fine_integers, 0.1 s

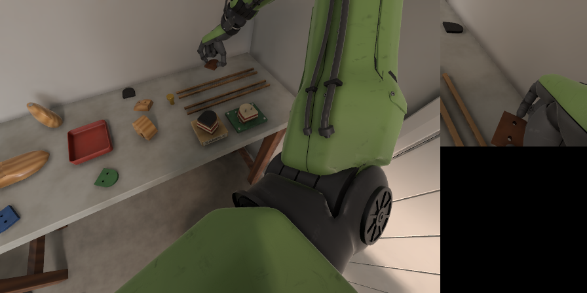R 578 -392 59, -9 10 -99, 95 31 -5, 25, tips 16 19 107, 16 74 108, 6 44 68, -10 40 59. Base. Camera 103 -43 427, 40 -33 -86, -63 -78 0
57790,-39247,5894,-17772,-24325,-407,2535,1619,1888,10691,1632,7447,10774,641,4399,6769,-984,4037,5934,0,0,0

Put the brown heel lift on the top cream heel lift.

55797,-38426,7775,-14611,-26396,369,1049,1621,2690,10491,1732,6547,10474,641,4400,6469,-984,4137,5734,-5,0,0
